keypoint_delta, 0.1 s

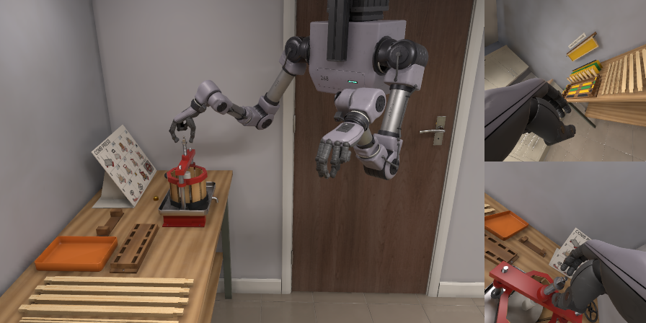R -253 495 1561, -5 100 0, -99 -5 10, 43, tips 15 16 124, 23 75 125, 5 74 125, -11 40 64, -27 38 58. L 210 405 961, -18 95 -24, 72 29 63, 22, tips 15 -28 124, 22 -66 126, 5 -65 125, -11 -40 66, -27 -37 60. Base. Camera 815, -1 36 93, 100 3 0

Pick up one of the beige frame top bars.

R508484506484502506494497509t500502500i500501500m500501500r500500501l500500501 L500500500497498497503501503t500500500i500499500m500500500r500500500l500500500
